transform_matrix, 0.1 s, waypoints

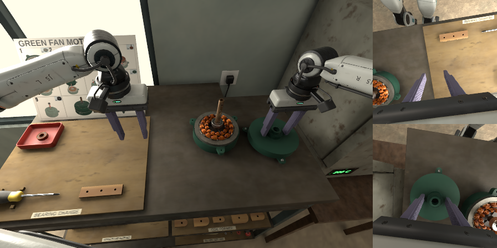R 586 -204 57, 0 0 -100, -29 96 0, 68. L 433 241 112, 0 0 -100, -28 96 0, 58. Base. Head 12 49. Camera 146 16 532, 64 14 -75, 21 -98 0
right matrix: -0.958 -0.285 0.002 0.586 -0.285 0.958 0.001 -0.204 -0.002 0.001 -1.000 0.057; gripper: 0.068
left matrix: -0.959 -0.284 -0.001 0.433 -0.284 0.959 -0.001 0.241 0.001 -0.001 -1.000 0.112; gripper: 0.058
base: 0.000 0.000 0.000
head: 0.210 0.851

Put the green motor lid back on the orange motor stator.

right matrix: -0.961 -0.275 0.000 0.586 -0.275 0.961 0.000 -0.204 -0.001 0.000 -1.000 0.058; gripper: 0.028
left matrix: -0.956 -0.292 -0.005 0.433 -0.292 0.956 -0.005 0.241 0.006 -0.004 -1.000 0.112
head: 0.205 0.848
